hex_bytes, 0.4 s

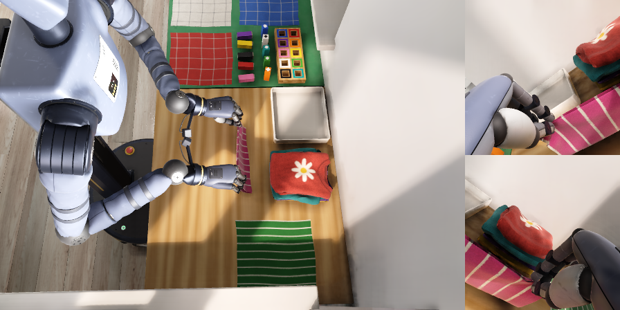R 27 1120 367, 46 89 1, 89 -46 3, 0, tips 13 38 125, 20 51 126, 5 51 125, -12 47 122, -28 49 109. L 22 1119 566, 47 88 1, -88 47 -3, 0, tips 17 -43 125, 22 -55 127, 2 -47 124, -12 -47 122, -28 -49 110. Base. Camera 1985, 1 93 37, 100 -1 0

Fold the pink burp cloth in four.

80473B7E97A5800801FFF8008008008008008008008008008008008008008008007FE8BC7EB84A805801FFF800800800800800800800800800800800800800800800800800800
